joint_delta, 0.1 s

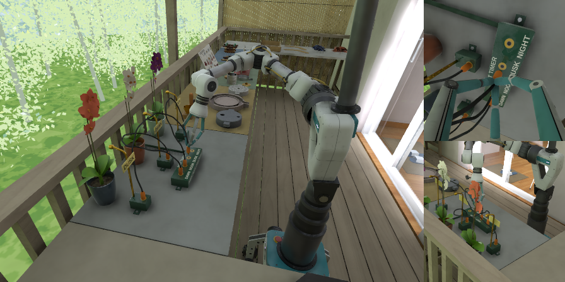R joints 119 49 -117 102 -76 57 63, 593 -112 125, 22 29 -93, -95 29 -13, 2, tips 0 -6 199, 5 3 197, -7 7 200. Torso joints 252. Base. Camera 318 805 757, 15 -83 -54, -98 -20 4

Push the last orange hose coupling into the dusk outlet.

R499501499501499499500498t500507498i499499500m508493496 B500500500
